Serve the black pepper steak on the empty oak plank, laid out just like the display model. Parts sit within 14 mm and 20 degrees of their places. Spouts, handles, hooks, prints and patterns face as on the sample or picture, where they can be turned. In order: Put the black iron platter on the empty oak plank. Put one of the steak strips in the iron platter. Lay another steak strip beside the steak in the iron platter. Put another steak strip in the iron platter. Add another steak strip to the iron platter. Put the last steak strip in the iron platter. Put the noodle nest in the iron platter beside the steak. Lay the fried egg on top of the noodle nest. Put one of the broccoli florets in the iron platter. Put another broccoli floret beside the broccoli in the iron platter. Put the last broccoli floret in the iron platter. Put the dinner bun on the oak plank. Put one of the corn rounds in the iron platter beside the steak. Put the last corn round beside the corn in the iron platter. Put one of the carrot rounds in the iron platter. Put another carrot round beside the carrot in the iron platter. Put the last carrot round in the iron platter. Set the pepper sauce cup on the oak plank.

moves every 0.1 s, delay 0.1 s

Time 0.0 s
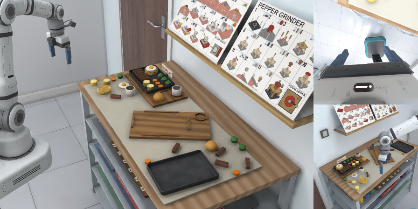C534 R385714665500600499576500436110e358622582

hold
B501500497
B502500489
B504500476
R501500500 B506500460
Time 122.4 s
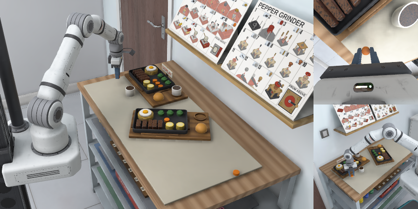C534 R447767714500600500495500400025e417658640

R541491447
R542493447
R542494447
R542495447
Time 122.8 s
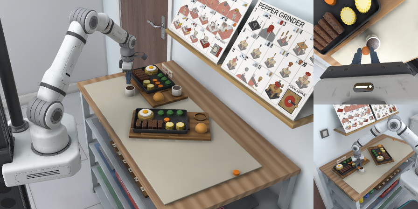C534 R463762692499600500495500400025e424649627

R541495446
R541496447500500499500
R541496447
R542497447
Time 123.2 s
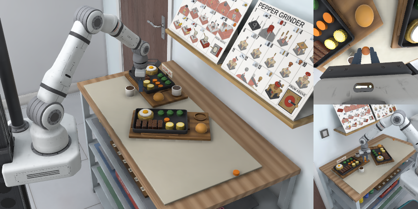C534 R480760670500600500496500400025e431644615

R542498447
R542498447
R541498447
R542500447
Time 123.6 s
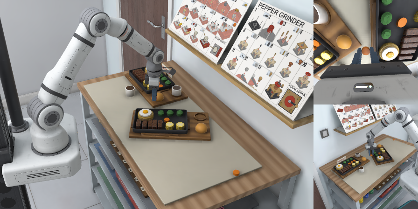C534 R497760648500600501496501400025e439642604

R541503448
R537507453
R531510460
R519514476
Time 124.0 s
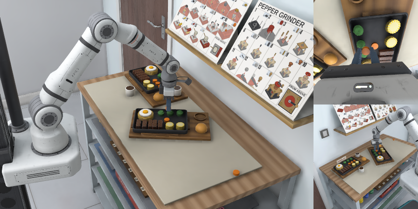C534 R513761627500600501496501400025e447644595

R508515490
R501510499
hold
R499500501
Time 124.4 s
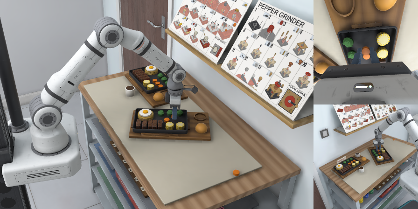C534 R518766620500600500496500400025e452647593

hold
hold
hold
R500506500
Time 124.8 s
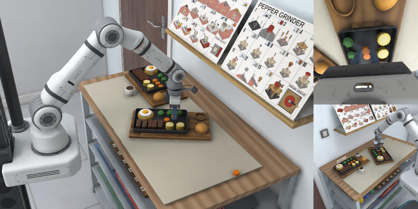C534 R518766620500600500496500400025e452647593

R501513501
R501515501
R501511500500500500510
R500505499500500500504
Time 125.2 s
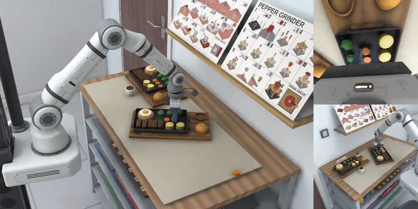C534 R518771621500600500496500400025e454649594

R500502500
hold
hold
hold
R500491499
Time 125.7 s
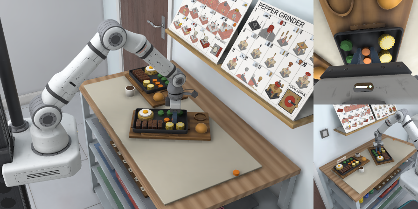C534 R518772621500600500496500400029e455650594

R502482496500500499500
R510474483500500498500
R519472467500500497503
R528477453500500496500
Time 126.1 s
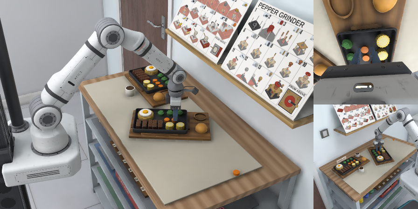C534 R520766618501600500496500400029e452647592

R532483447500500495505
R534489444499500494500
R535492443499500493503
R534494442499500493500
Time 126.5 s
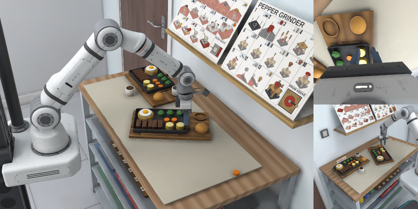C534 R532758598508600500496500400034e453645581

R535495443500500493503
R535497443500500493500
R535498444499500493503
R536500444499500493500
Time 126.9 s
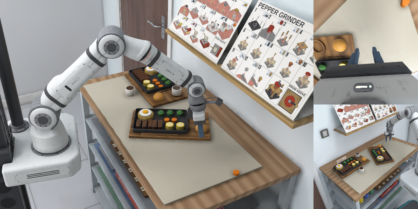C534 R546756574517599500496501400040e458648570

R538502445499500493500
R539507446499500493500
R539512450499500494500
R536518461500500495500
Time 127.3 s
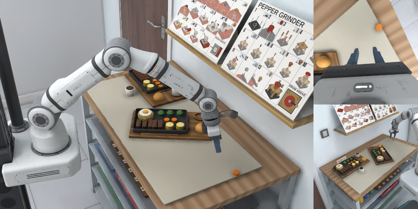C534 R562757551526597499496500400043e465655559

R531523473
R521522487500501498500
R512517496
R505508500
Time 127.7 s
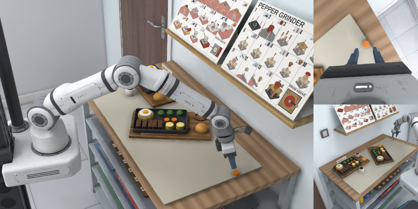C534 R574766538530595499496501400043e473669552

hold
hold
hold
hold
R502508500
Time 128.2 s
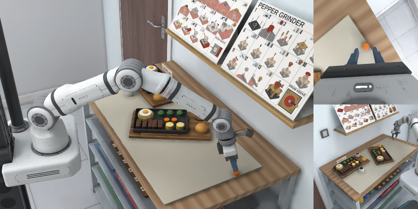C534 R575768538531595499495500400043e474671552

R505516500
R506521500500499500500
R506519500500499500480
R504512500
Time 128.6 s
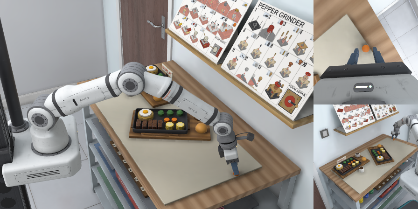C534 R577773538531595499496500400043e476675552

R502506500
hold
hold
hold
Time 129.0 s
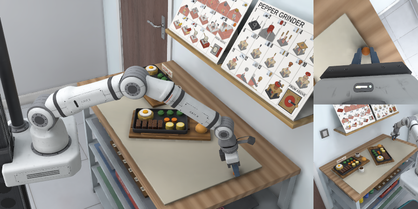C534 R578777538531595499496500400025e478678552

hold
R495492500500500500496
R489483503
R479473516
R469471532
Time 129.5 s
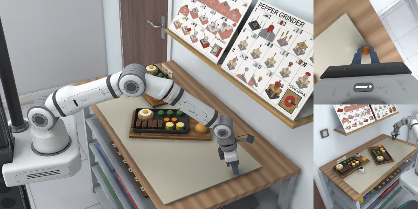C534 R576774539531595499496500400025e476674552

R464474547
R462480554
R463485559
R464488561
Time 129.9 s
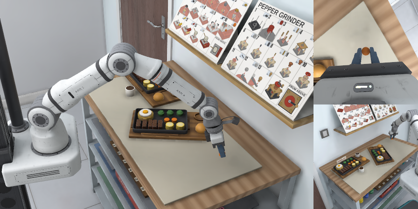C534 R563763556531595499496500400025e466657561

R465491562
R465493561
R465494561
R465494562500501500500
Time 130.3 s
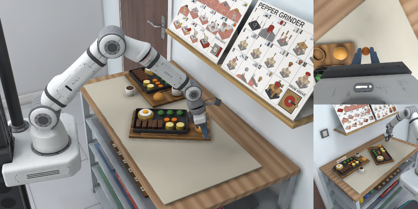C534 R549759581531595499496500400025e456647574

R466496563
R467498562
R469504556
R473509548
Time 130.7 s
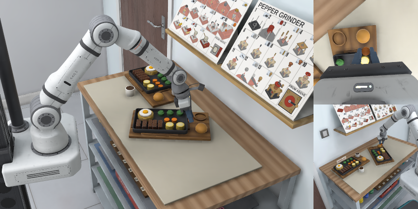C534 R535757607531595498495500400025e448642586

R483515530
R493517513
R499512502
hold
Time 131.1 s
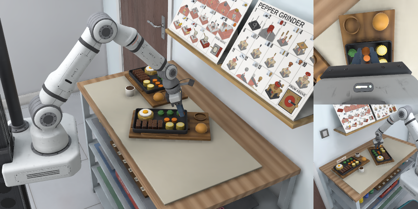C534 R527763620531595498495500400025e447643593

hold
hold
hold
hold
R500504499
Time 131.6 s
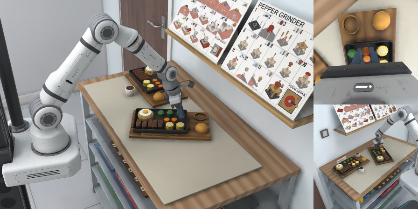C534 R527764620531595499495500400025e447643593

R501509498
R501514499
R500515500
R499513500
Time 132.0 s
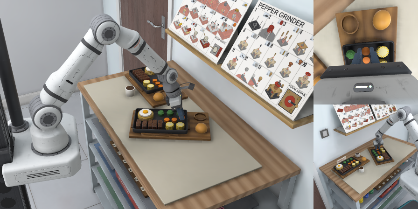C534 R528767620531595499495500400025e449645594

R500509500500500500510
R500504500500500500504
R500501500
hold
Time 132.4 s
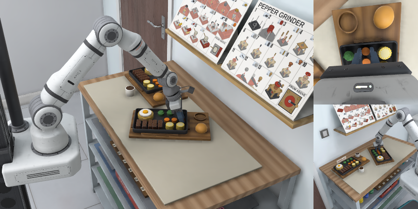C534 R527771620531595499495500400026e451647594

hold
hold
R496491500
R490481503
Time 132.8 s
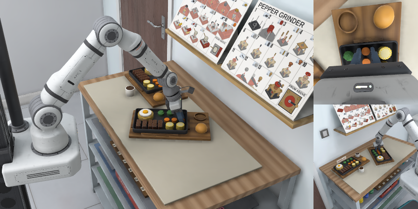C534 R527771620531595499495500400029e451647595

R476474515500500498500
R462474529500500497509
R452479541499500497500
R448485547499500496517
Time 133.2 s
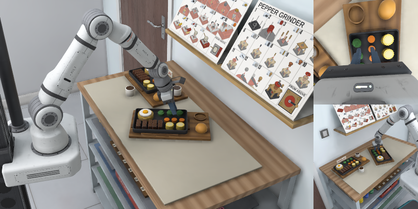C534 R516761628534594499495500400029e442640595

R447491549500500496500
R447494550500500496517
R448496550500500495500
R448498551500500495509
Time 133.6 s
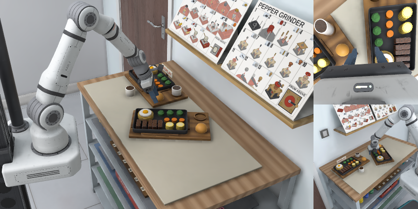C534 R495757648540592497496499400055e428635603

R448499552501500495500
R448500551501500496505
R449501552500500496500
R451504552500500496500
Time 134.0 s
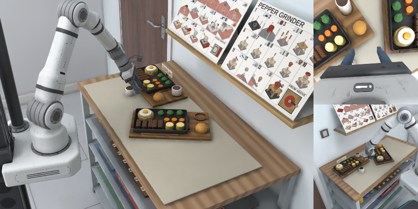C534 R474757670546589498496500400068e417636614

R457509548
R466515540500500498500
R485517524
R500517510
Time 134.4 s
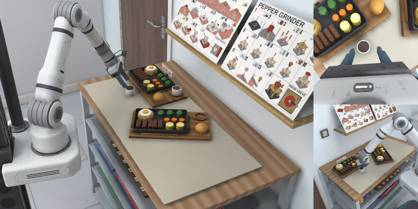C534 R458761688550586497495499400068e408642627

R506510501
hold
hold
hold
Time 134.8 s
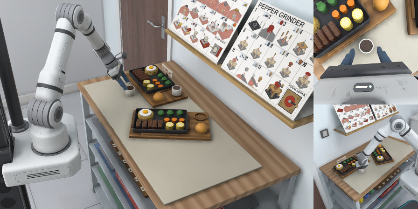C534 R459765689550587497495499400068e409645630

hold
hold
R505507498
R511515497
R514521498
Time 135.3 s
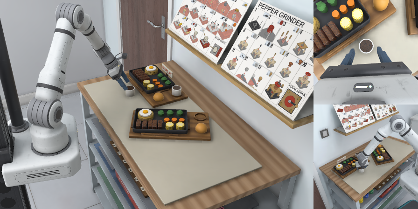C534 R459765689550587497495500400068e410646631

R512519499501500500479
R508513499
R504506499
hold
